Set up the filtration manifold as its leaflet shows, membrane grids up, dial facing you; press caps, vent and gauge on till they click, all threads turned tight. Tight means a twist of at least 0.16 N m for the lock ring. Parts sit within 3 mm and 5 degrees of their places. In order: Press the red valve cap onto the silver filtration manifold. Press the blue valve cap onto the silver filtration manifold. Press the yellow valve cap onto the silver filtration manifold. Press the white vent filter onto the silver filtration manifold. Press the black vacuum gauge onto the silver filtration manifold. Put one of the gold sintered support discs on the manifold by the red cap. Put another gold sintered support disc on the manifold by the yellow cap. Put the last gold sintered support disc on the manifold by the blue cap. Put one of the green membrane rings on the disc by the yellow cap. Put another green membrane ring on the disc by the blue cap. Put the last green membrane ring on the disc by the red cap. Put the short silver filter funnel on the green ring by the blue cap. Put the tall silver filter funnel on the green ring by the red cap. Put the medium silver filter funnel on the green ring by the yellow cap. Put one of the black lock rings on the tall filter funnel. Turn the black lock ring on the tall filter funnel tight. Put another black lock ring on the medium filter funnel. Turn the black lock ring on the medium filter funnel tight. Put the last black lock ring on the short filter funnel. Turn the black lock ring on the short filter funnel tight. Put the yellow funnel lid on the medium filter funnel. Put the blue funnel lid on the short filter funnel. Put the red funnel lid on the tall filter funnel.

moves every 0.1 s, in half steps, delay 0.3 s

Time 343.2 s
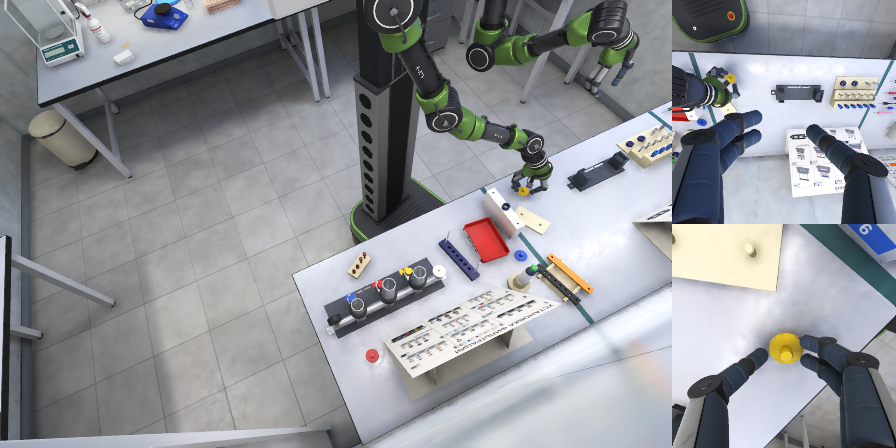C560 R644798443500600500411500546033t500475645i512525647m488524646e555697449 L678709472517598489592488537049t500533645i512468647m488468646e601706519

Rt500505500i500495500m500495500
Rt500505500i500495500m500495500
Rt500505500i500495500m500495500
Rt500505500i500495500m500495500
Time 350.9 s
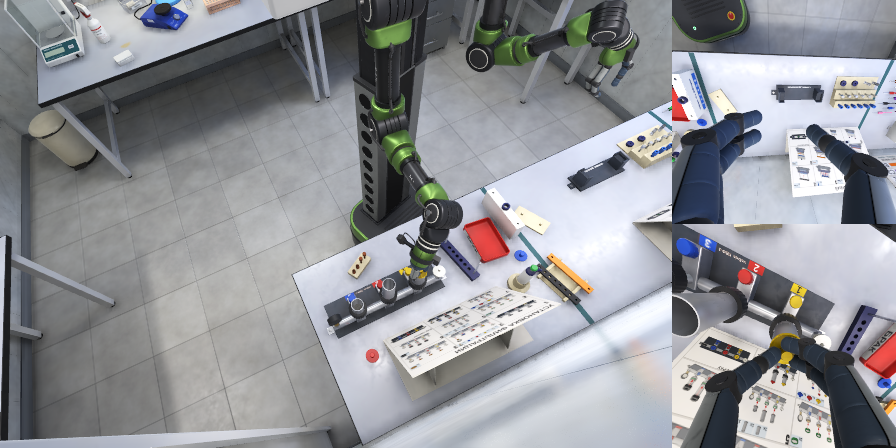C560 R535758350500600500558500582003t500488645i512505646m488512646e516706446 L678709471517598489592488537049t500533645i512468647m488468646e601706519

R498490500t500490500i500517501m500512500
R498484502t500491500i500513501m500507500
R500480502t500495500
R499476504i500502500
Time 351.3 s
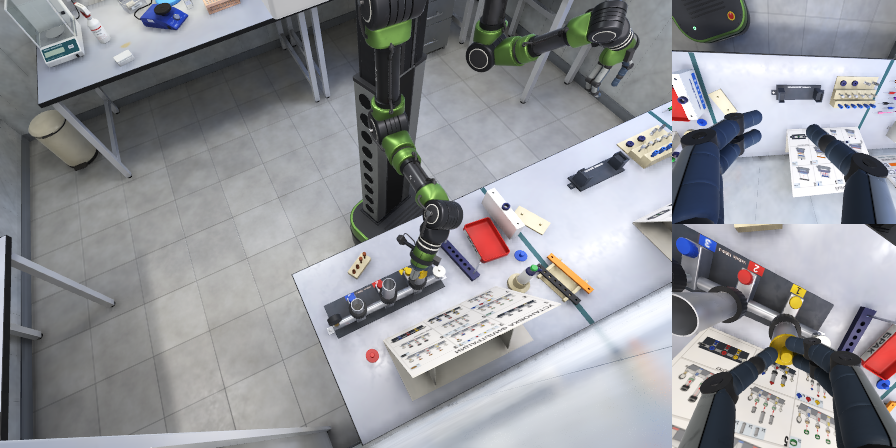C560 R535758350500600501557500582015t500483645i512513646m488518646e516706446 L678709471517598489592488537049t500533645i512468647m488468646e601706519

R500480502500498500500
hold
hold
hold
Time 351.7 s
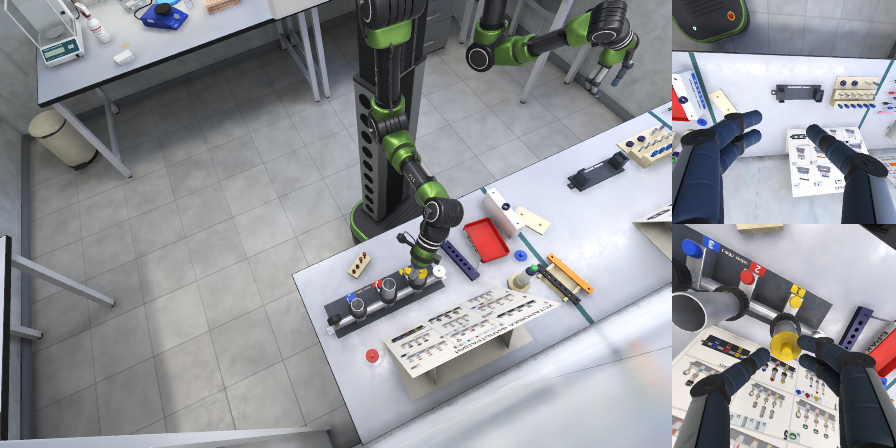C560 R535755350500600500556500583030t500476645i512523647m488523646e516706446 L678709471517598489592488537049t500533645i512468647m488468646e601706519

hold
R505480503t500496500i500504500m500504500
R517462508
R548452516498498500500i500504500
R582456526
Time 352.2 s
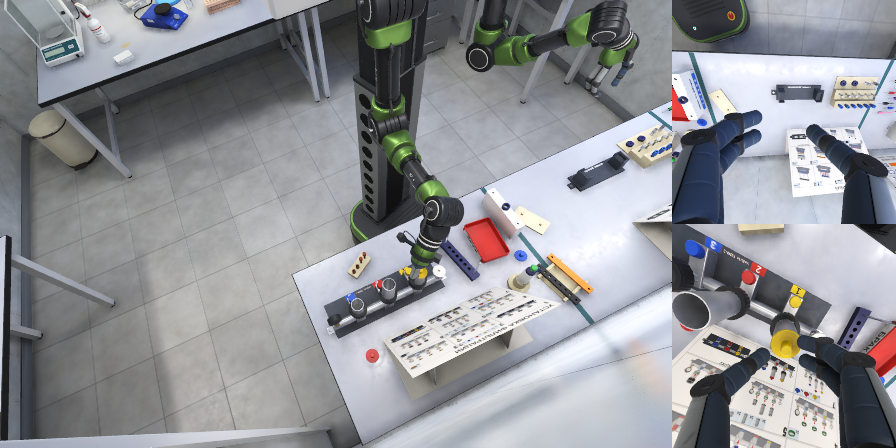C560 R535754350500600501556500583030t500476645i512523646m488523646e516706446 L678709471517598489592488537049t500533645i512468647m488468646e601706519

R613470534500496500500
R632484541
R640496544502494498500
R644500545
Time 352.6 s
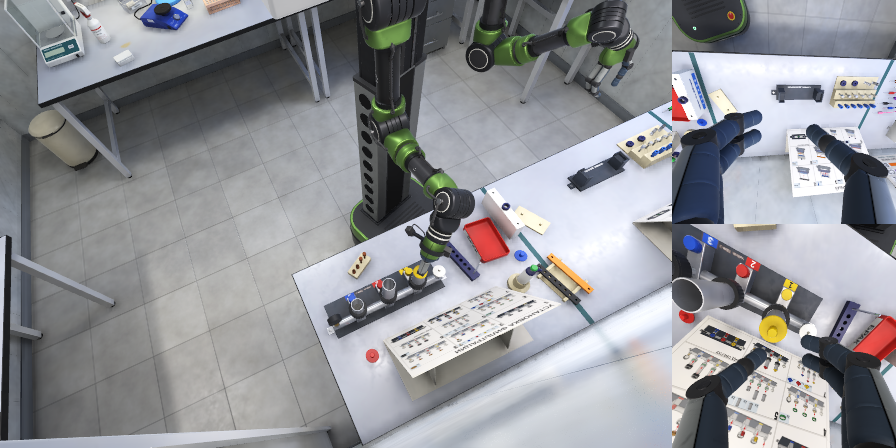C560 R543748353500600500555500583038t500472645i512527647m488527646e517706445 L678709471517598489592488537049t500533645i512468647m488468646e601706519

R643502547500494498500
R644502545
R641504547500496500500
R636502543500496498500
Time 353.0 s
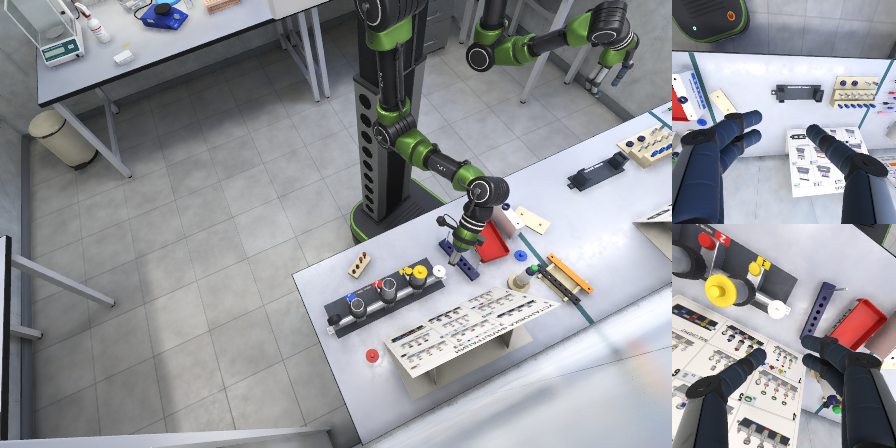C560 R564747359500600500553500585038t500472645i512527647m488527646e520706441 L678709471517598489592488537049t500533645i512468647m488468646e601706519

R619502538500496498500
R600502532500496498500
R575500524500496498500
R554500518
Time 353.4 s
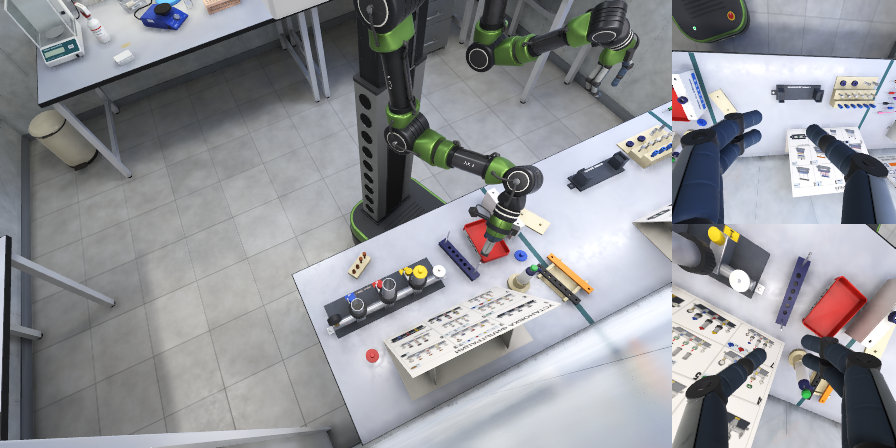C560 R586747365499600500551500586038t500472645i512527647m488527646e529704436 L678709471517598489592488537049t500533645i512468647m488468646e601706519

R530500511
R515498507500498500500
hold
hold
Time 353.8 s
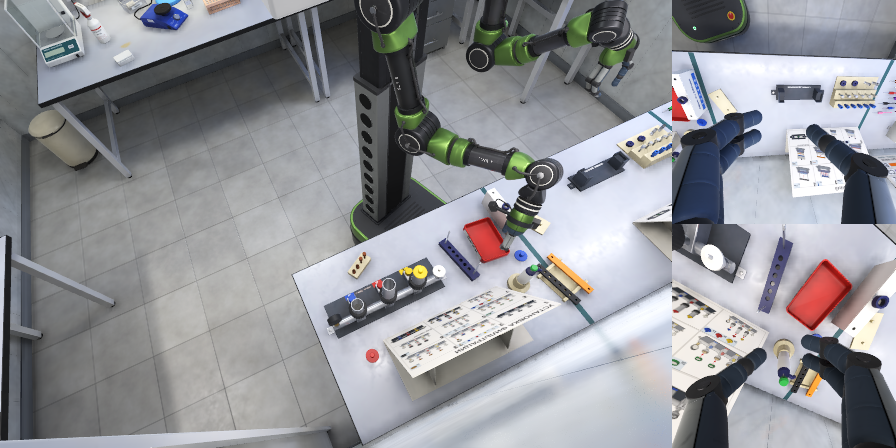C560 R598748369500600500549500587038t500472645i512527647m488527646e536702434 L678709472517598489592488537049t500533645i512468647m488468646e601706519

hold
hold
hold
R496500499
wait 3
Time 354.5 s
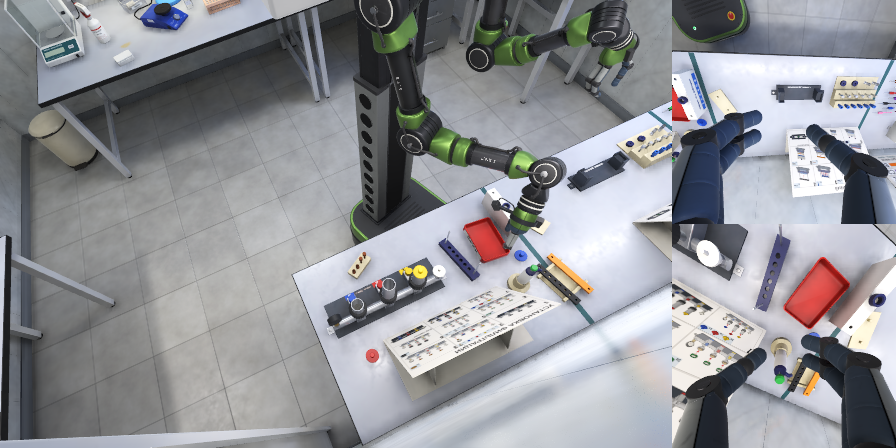C560 R600748370500600500549500587038t500472645i512527647m488527646e537702433 L678709472517598489592488537049t500533645i512468647m488468646e601706519

hold
R498502502 L498502502
R498512502e502514498 L498512502e502514498
R498530502e502530498 L498530502e502530498
R498548502e502546498 L498548502e500548500
R498564500e500554498 L498564502e497556503
